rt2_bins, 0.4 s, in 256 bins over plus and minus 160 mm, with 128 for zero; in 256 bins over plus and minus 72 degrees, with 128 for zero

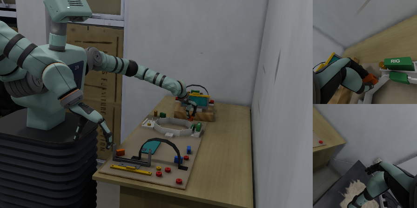R 391 -400 306, 0 0 -100, 100 0 0, 81, tips 13 -10 103, 18 89 104, 3 90 105. L 534 562 78, 2 0 -100, -67 -75 -1, 12, tips 12 -24 105, 18 -48 106, 3 -50 105. Base. Camera 752 -1147 685, -23 92 -30, 96 26 6

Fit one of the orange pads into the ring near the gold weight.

0 128 128 128 128 128 128 0 128 128 128 128 128 128 128 128 128 128 127 123 127 126 132 255 128 128 128 128 128 128 128 128 128 128 128 128
